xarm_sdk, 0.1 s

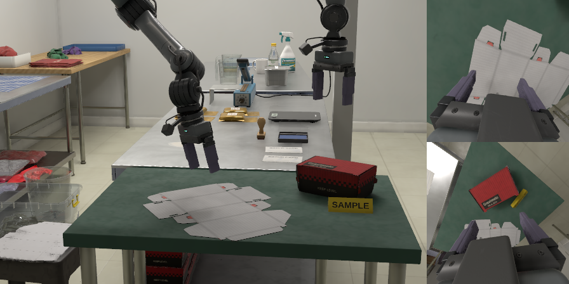R 576 -238 271, 0 0 -100, 0 -100 0, 94. L 308 -29 84, 18 -15 -97, -5 -99 14, 94. Base. Camera -600 -1349 551, 56 79 -24, 81 -58 -1
right.set_servo_cartesian([575.6, -238.1, 270.5, -180.0, 0.0, 0.0])
right.set_gripper_position(850)
left.set_servo_cartesian([308.2, -28.8, 84.0, 171.8, -10.4, -1.2])
left.set_gripper_position(850)
base.move(0.0, 0.0, 0.0)

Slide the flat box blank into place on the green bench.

right.set_servo_cartesian([572.9, -235.7, 267.5, -180.0, 0.0, 1.0])
left.set_servo_cartesian([308.1, -28.9, 84.1, 171.7, -10.4, -1.2])
